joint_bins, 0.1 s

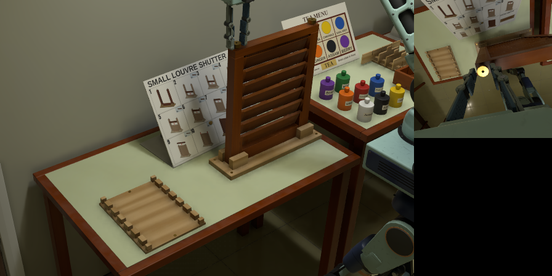R joints -6 35 37 63 -20 88 -144, 541 249 456, 0 0 -100, 3 -100 0, 37. Torso joints 387. Base. Camera -685 1302 1169, 66 -51 -55, -61 -80 1

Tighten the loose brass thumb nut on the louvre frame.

129 128 130 128 127 128 117 43 128 128 128 128
